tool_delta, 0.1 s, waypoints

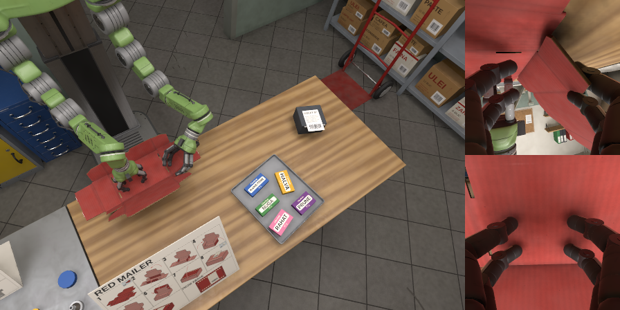R -371 1141 466, 3 100 -2, 83 -1 56, 53, tips 18 -34 147, 18 35 147, -18 33 147, -18 -33 146. L -203 1110 518, -46 56 -69, 77 -13 -63, 56, tips 18 36 147, 18 -36 147, -18 -36 147, -18 39 146. Base. Camera 2009, 4 88 47, 100 -4 0

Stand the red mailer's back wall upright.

R502499515501499501506t499500501i500504501m500500500r500500500 L495485511502500500499t500499500i500499500m500500500r500497500 B501501500
